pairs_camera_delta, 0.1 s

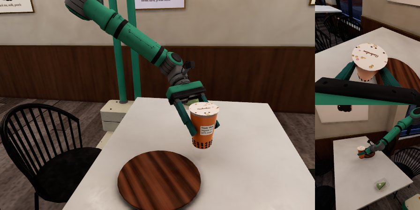R 152 73 708, 38 83 -42, -90 22 -38, 79. Camera 1249, -3 -90 -43

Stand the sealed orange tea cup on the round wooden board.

position x=-31 y=+18 z=-36 rotation rx=+0.0 ry=+1.3 rz=+0.7 grip=-8
